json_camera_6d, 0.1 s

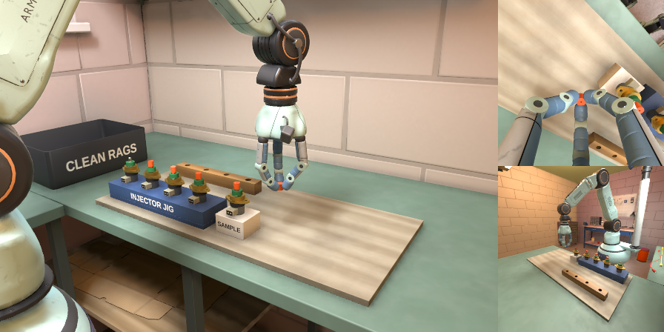R 59 30 765, 2 95 33, -89 -13 44, 7, tips 0 -12 147, 10 6 147, -10 6 147. Base. Camera 398, -2 -94 -33
{"arm": {"position": [0.059, 0.030, 0.765], "rotation": [-0.455, 0.300, -0.838, -0.890, -0.129, 0.437], "gripper": 0.007, "thumb": [0.000, -0.012, 0.147], "index": [0.010, 0.006, 0.147], "middle": [-0.010, 0.006, 0.147]}, "base": [0.000, 0.000, 0.000]}

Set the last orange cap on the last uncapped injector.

{"arm": {"position": [0.017, 0.007, 0.784], "rotation": [-0.455, 0.297, -0.840, -0.890, -0.134, 0.435], "gripper": 0.000, "thumb": [0.000, -0.004, 0.144], "index": [0.002, 0.000, 0.142], "middle": [-0.003, 0.001, 0.142]}, "base": [0.000, 0.000, 0.000]}
